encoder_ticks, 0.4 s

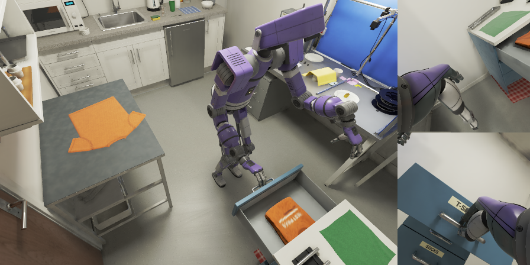R joints 1 -2 5 93 -16 17 15, 452 -200 -22, 78 -1 -62, 62 -1 78, 5, tips 16 36 124, 22 56 126, 5 57 125, -13 57 122. L joints 49 19 -11 101 16 -88 14, 566 213 129, 0 0 -100, -100 0 0, 96, tips 15 12 123, 21 -106 124, 4 -106 125, -13 -107 122. Torso joints 468. Base. Camera 713 -769 973, -57 35 -75, 52 85 0
2059,2026,2109,3102,1862,2244,2223,5,16,36,124,22,56,126,5,57,125,-13,57,122,2604,2264,1923,3202,2235,1047,2207,96,15,12,123,21,-106,124,4,-106,125,-13,-107,122,468,0,0,2048

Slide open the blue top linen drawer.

1991,2034,2099,3147,1925,2264,2174,0,20,72,105,19,32,114,5,46,120,-12,49,119,2605,2264,1923,3205,2235,1045,2207,96,15,12,123,21,-106,124,4,-106,125,-13,-107,122,468,0,0,2048
